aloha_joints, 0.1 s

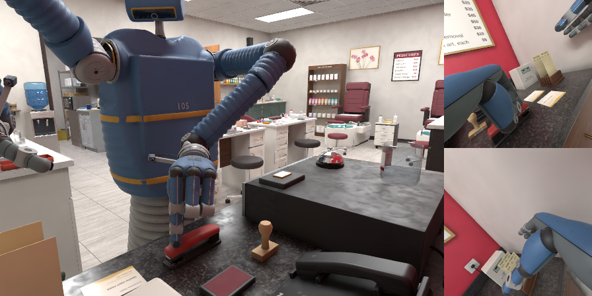R joints 143 41 -52 141 -39 96 72, 449 -645 242, 93 23 -30, 27 -96 10, 154, tips 26 -17 196, 37 167 199, 7 168 200, -22 168 194. L joints 94 -13 51 100 -2 66 -43, 546 -357 56, 38 -47 -80, -69 43 -58, 0, tips 37 -71 129, 31 -82 200, 11 -70 120, -19 -64 107. Torso joints 341. Camera 988 -676 355, -68 70 -21, 72 69 -2
[1.633, -0.232, 0.886, 1.749, -0.038, 1.156, -0.756, 0.00, 0.037, -0.071, 0.129, 0.031, -0.082, 0.200, 0.011, -0.070, 0.120, -0.019, -0.064, 0.107, 2.490, 0.723, -0.900, 2.468, -0.687, 1.684, 1.254, 1.00, 0.026, -0.017, 0.196, 0.037, 0.167, 0.199, 0.007, 0.168, 0.200, -0.022, 0.168, 0.194, 0.341]

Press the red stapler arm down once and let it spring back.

[1.657, -0.228, 0.899, 1.761, 0.000, 1.139, -0.774, 0.00, 0.037, -0.071, 0.129, 0.032, -0.074, 0.198, 0.011, -0.070, 0.120, -0.019, -0.064, 0.106, 2.491, 0.721, -0.901, 2.470, -0.687, 1.684, 1.255, 1.00, 0.026, -0.017, 0.196, 0.037, 0.167, 0.199, 0.007, 0.168, 0.200, -0.022, 0.168, 0.194, 0.341]
